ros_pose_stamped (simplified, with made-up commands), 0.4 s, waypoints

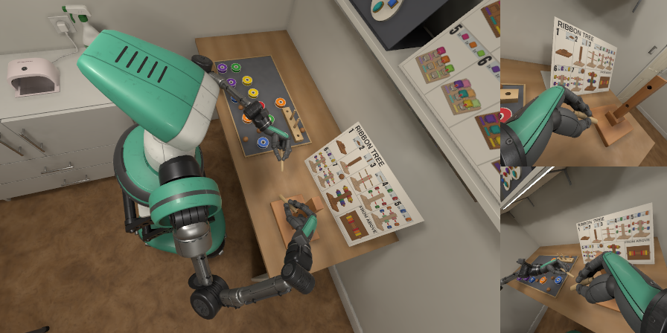R 355 -285 1096, -11 85 -52, 99 10 -5, 2, tips 15 38 124, 23 52 125, 6 58 125, -10 43 56, -22 42 51. L 454 -63 947, -16 -87 -47, -99 17 3, 1, tips 15 -37 124, 24 -51 125, 6 -57 125, -10 -43 56, -22 -42 51. Base. Camera 92 -413 1783, 24 37 -90, 94 -30 13
right_pose: {position: {x: 0.3548, y: -0.2853, z: 1.0955}, orientation: {x: -0.594, y: -0.638, z: -0.312, w: 0.378}}
right_gripper: {position: 0.0017}
right_thumb: {thumb_x: 0.0153, thumb_y: 0.0382, thumb_z: 0.1240}
right_index: {index_x: 0.0233, index_y: 0.0517, index_z: 0.1245}
right_middle: {middle_x: 0.0057, middle_y: 0.0579, middle_z: 0.1248}
right_ring: {ring_x: -0.0104, ring_y: 0.0426, ring_z: 0.0559}
right_little: {little_x: -0.0220, little_y: 0.0419, little_z: 0.0508}
left_pose: {position: {x: 0.4540, y: -0.0629, z: 0.9466}, orientation: {x: 0.560, y: -0.650, z: 0.322, w: 0.399}}
left_gripper: {position: 0.0014}
left_thumb: {thumb_x: 0.0154, thumb_y: -0.0374, thumb_z: 0.1239}
left_index: {index_x: 0.0240, index_y: -0.0508, index_z: 0.1248}
left_middle: {middle_x: 0.0058, middle_y: -0.0566, middle_z: 0.1253}
left_ring: {ring_x: -0.0101, ring_y: -0.0428, ring_z: 0.0556}
left_little: {little_x: -0.0220, little_y: -0.0420, little_z: 0.0510}
base: {forward: 0.0000, left: 0.0000, turn_left: 0.000}

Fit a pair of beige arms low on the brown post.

right_pose: {position: {x: 0.3877, y: -0.4005, z: 1.0162}, orientation: {x: -0.581, y: -0.524, z: -0.401, w: 0.476}}
right_gripper: {position: 0.0000}
right_thumb: {thumb_x: 0.0134, thumb_y: 0.0471, thumb_z: 0.1210}
right_index: {index_x: 0.0230, index_y: 0.0517, index_z: 0.1242}
right_middle: {middle_x: 0.0055, middle_y: 0.0502, middle_z: 0.1212}
right_ring: {ring_x: -0.0106, ring_y: 0.0429, ring_z: 0.0558}
right_little: {little_x: -0.0214, little_y: 0.0410, little_z: 0.0513}
left_pose: {position: {x: 0.4563, y: -0.1496, z: 0.9422}, orientation: {x: 0.561, y: -0.530, z: 0.406, w: 0.490}}
left_gripper: {position: 0.0000}
left_thumb: {thumb_x: 0.0154, thumb_y: -0.0456, thumb_z: 0.1212}
left_index: {index_x: 0.0233, index_y: -0.0488, index_z: 0.1241}
left_middle: {middle_x: 0.0056, middle_y: -0.0487, middle_z: 0.1214}
left_ring: {ring_x: -0.0106, ring_y: -0.0423, ring_z: 0.0561}
left_little: {little_x: -0.0213, little_y: -0.0412, little_z: 0.0513}
base: {forward: -0.0001, left: -0.0001, turn_left: 0.000}
